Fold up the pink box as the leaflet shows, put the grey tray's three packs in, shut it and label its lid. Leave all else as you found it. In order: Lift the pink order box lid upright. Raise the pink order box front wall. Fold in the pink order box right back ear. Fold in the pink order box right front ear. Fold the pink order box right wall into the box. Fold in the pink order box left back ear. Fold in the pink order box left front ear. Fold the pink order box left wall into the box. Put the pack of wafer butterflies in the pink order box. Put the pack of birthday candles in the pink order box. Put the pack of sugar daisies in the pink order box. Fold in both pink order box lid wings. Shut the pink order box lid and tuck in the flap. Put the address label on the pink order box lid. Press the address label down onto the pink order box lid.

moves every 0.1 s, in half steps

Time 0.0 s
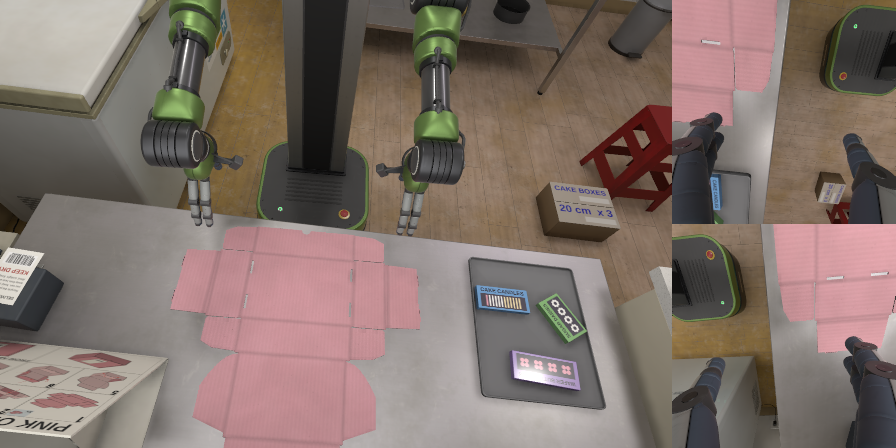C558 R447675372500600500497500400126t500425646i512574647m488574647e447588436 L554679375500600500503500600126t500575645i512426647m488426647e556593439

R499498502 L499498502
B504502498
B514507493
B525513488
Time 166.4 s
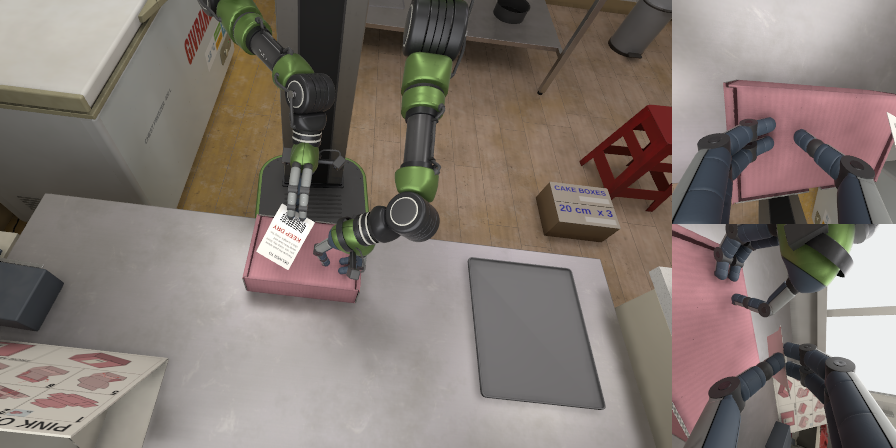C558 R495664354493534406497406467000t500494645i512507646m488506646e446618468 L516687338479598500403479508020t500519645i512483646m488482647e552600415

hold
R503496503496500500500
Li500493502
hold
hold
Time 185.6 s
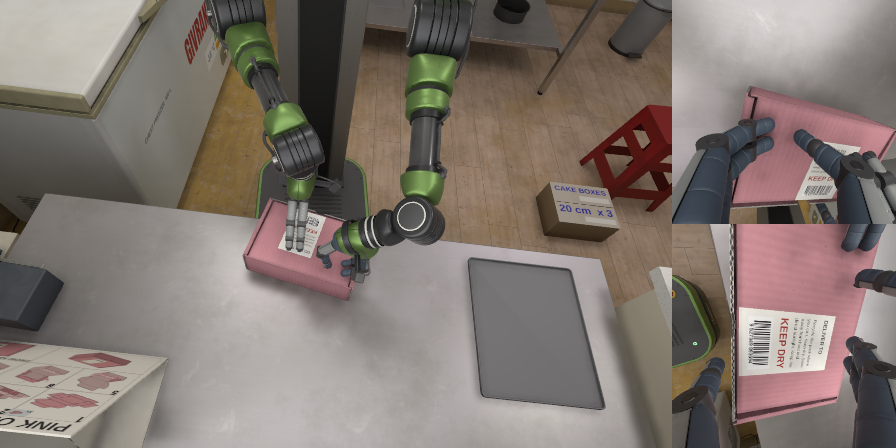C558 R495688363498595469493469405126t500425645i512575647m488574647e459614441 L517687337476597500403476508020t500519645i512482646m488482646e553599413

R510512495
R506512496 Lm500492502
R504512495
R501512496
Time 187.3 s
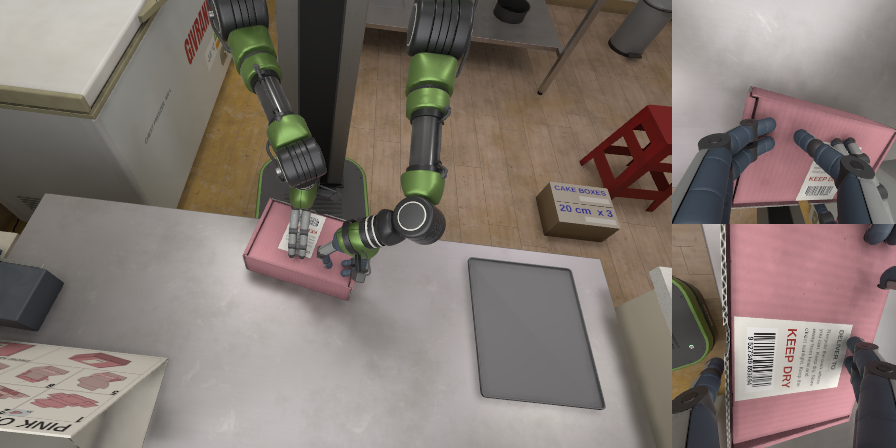C558 R496694362498595468493468405126t500425645i512575646m488575647e461613438 L517687337476597500403476507019t500519645i512483646m488483647e553598412

R500502500i500498500m500499500
R500502500502500501500
R500500500
R500494500 Li500487504
R501486503502504501500i500497501 Lm500489503
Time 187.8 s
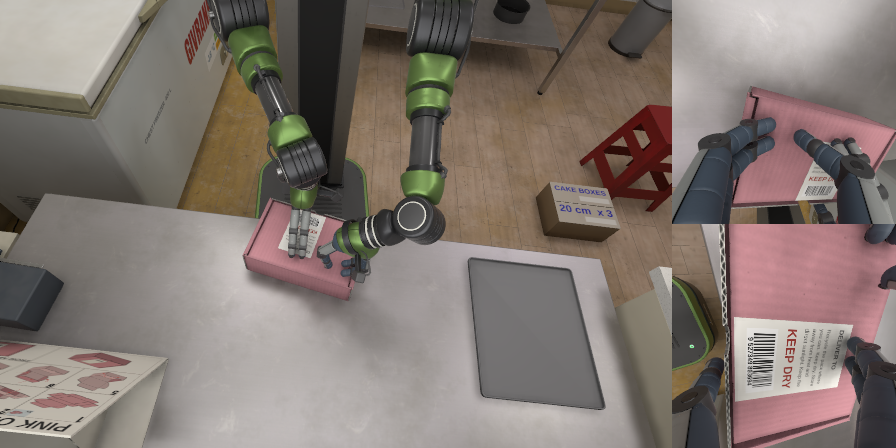C558 R496694362498595468493468405126t500425645i512575646m488575646e461613438 L517687337476597500403476507019t500519645i512483646m488483647e553598413

R512484513502522501500
R523486524500540500500i500500501
R524494533501538498500
R520500533501526498500i500501500 Li500486504
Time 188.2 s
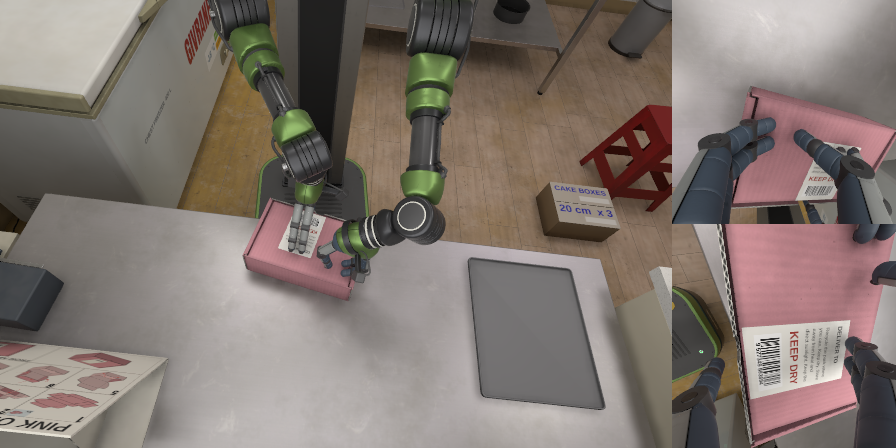C558 R498692365493595469479469407126t500425645i512574647m488574646e461613440 L517687337476597500403476507019t500519645i512483646m488483647e553598413

R512508526 Lm500488503
R506512513
R502514505
R499512502
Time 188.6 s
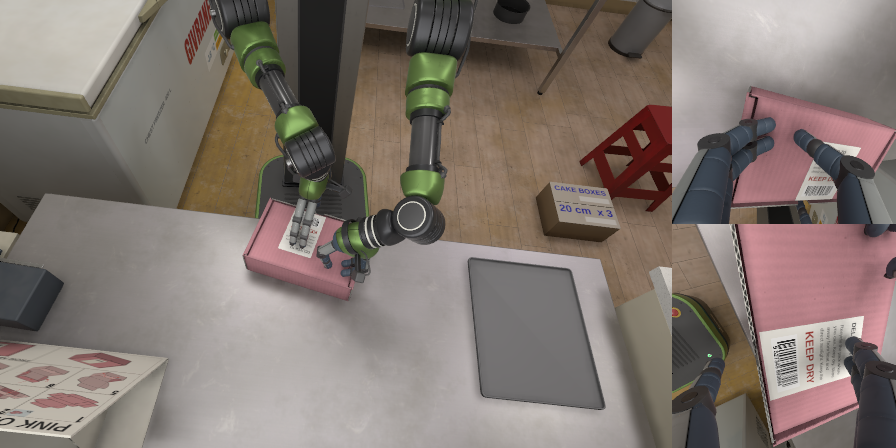C558 R500694368492595470474469409126t500425645i512574647m488574646e460614442 L517687337476597500403476507020t500519645i512482646m488482647e553598413

R500508500
hold
R499504497
R498504495
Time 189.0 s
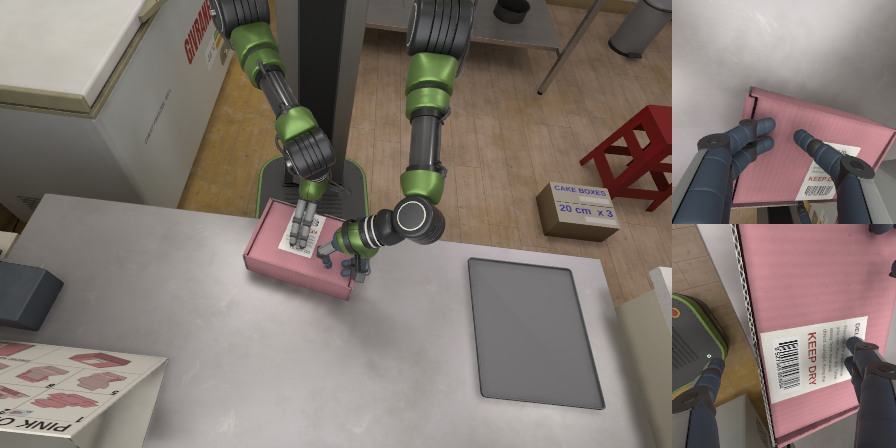C558 R500694368492595470474469409126t500425645i512574646m488574646e460614442 L517687337476597500403476507020t500519645i512482647m488482647e553598412

R497502490 Li500486503
R496502488 Lm500488502
R496502488
R496502488 Li500486504
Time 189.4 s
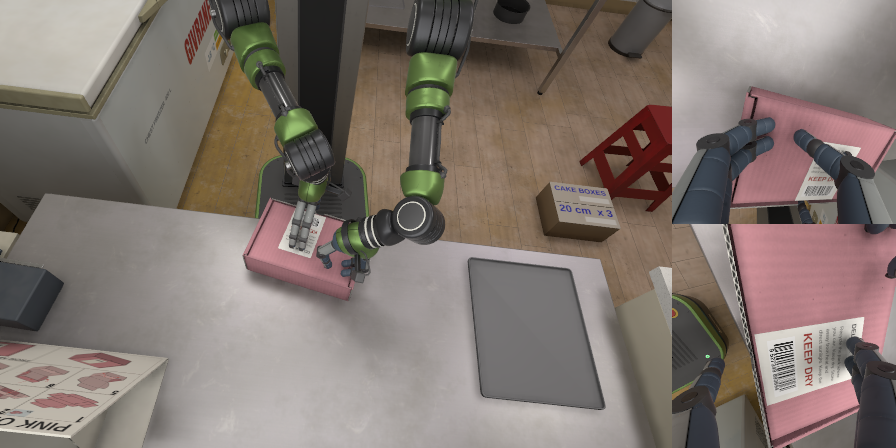C558 R499695367492595469474468409126t500425645i512575646m488574646e461614441 L517687337476597500403476508020t500519645i512482646m488482646e553598412

Ri500499501m500499501 Li500486504m500488503
hold
Lm500489503
Ri500498501
Rm500498501
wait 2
R500506500 Li500486505m500490504
R500508500i500498500
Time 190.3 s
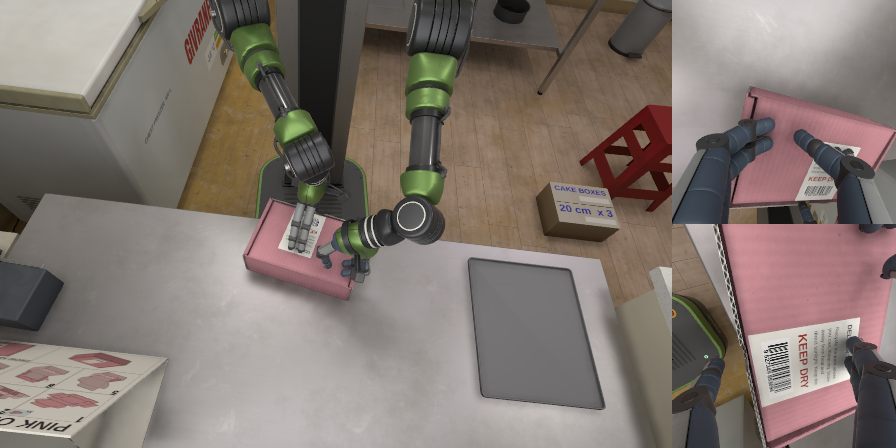C558 R499694366492595469474468409126t500425645i512575647m488574647e461614440 L517687337476597500403476508021t500519645i512482646m488481646e553598412

R499510502
R498512499m500497500
R497512497i500497501
R496510492m500496501
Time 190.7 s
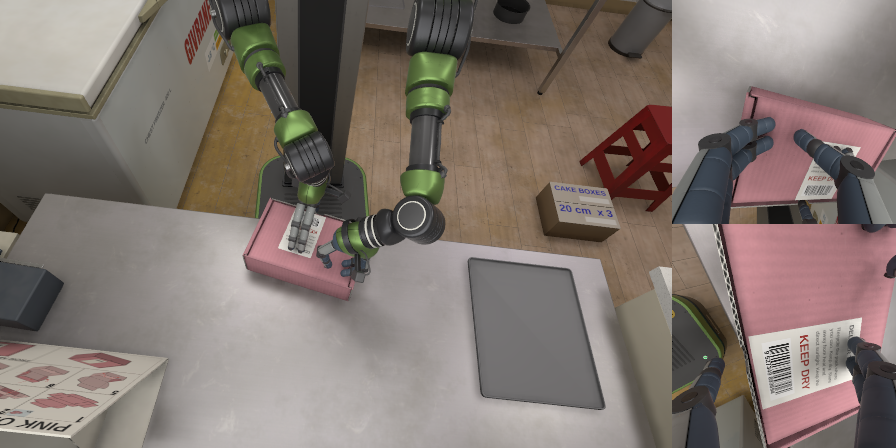C558 R499695366492595469474468409126t500425645i512575646m488576646e461613440 L517687337476597499403476508020t500519645i512482647m488482647e553598412

R495508490i500496502
R494508487i500496502m500496502 Li500485503
R495508485m500496502
R495508485i500496502 Lm500490502
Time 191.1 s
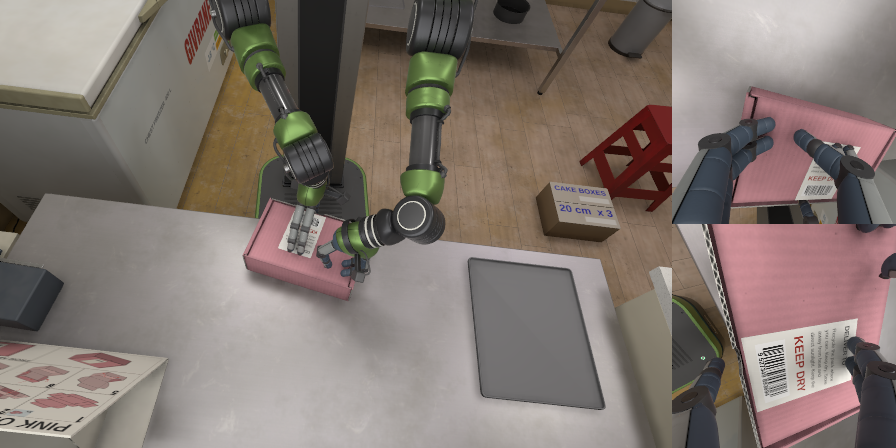C558 R499695364492594468474467409126t500425645i512575646m488575646e461613439 L517687337476597499403476508020t500519645i512482647m488482647e553598412

R495508490m500496502
Ri500495502
hold
Rm500496502
Lm500491502
Rm500496502
R496508499
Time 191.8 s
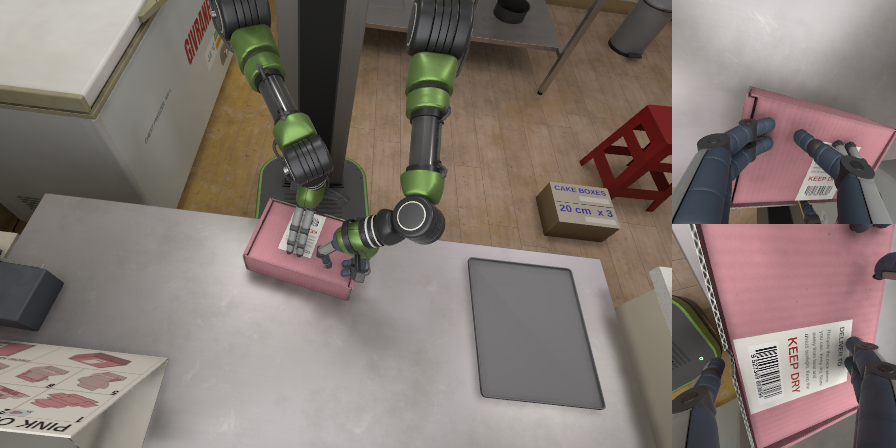C558 R499695363492594467474466409126t500425645i512574646m488574646e461613439 L517687337476597499403476508021t500519645i512482647m488481647e553598412

R496496499m500495502 L503512503m500491503
R494486498i500496502 L503510503
R485486494 L503506503
R475490493m500497501
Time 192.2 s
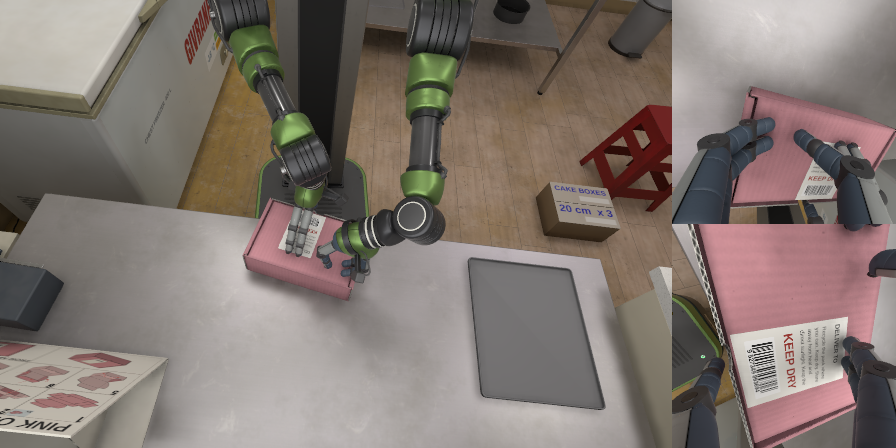C558 R497694362492595469474468409126t500425645i512571648m488571648e461613439 L517687337476597500403476508021t500519645i512482647m488481647e553598413

R472494489 L502504505
R475496486i500502499m500501499 Lm500492502
R482498487500496500500i500503499m500503499 Li500486503m500492502
R486498486500492500500i500503498
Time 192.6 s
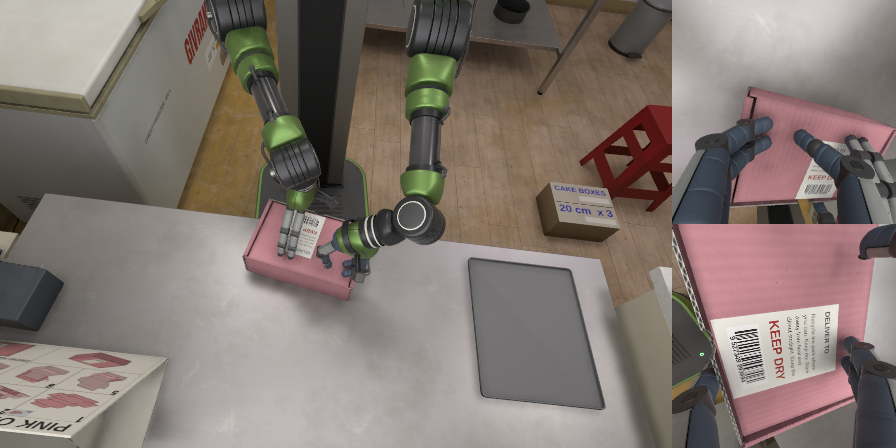C558 R493693360493595470475469408126t500424645i512572648m488572647e460613438 L517687337476597500403476508024t500519645i512479647m488479648e553599413

R486498486499488502500i500502499m500503499 L502508505i500489502m500494501
R485498484499484502500 Li500491502m500496501
R484500481500482500500 Li500492502m500497501
R484500481500482500500t500501501 Li500493502m500498501
